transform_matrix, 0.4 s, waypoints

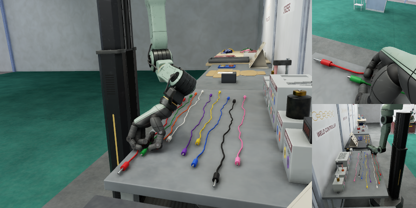R 134 -473 0, 4 -46 -89, -99 11 -10, 9, tips 22 36 129, 24 76 129, 8 52 90, -14 48 80. Base. Camera 362 -1217 364, -23 94 -25, 97 23 -5
matrix: -0.145 -0.989 0.040 0.134 -0.879 0.110 -0.464 -0.473 0.454 -0.102 -0.885 0.000; gripper: 0.009; thumb: 0.022 0.036 0.129; index: 0.024 0.076 0.129; middle: 0.008 0.052 0.090; ring: -0.014 0.048 0.080
base: 0.000 0.000 0.000

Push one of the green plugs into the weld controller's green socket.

matrix: -0.145 -0.988 0.043 0.134 -0.880 0.109 -0.461 -0.472 0.451 -0.105 -0.886 -0.003; gripper: 0.010; thumb: 0.022 0.037 0.129; index: 0.023 0.077 0.131; ring: -0.013 0.048 0.080
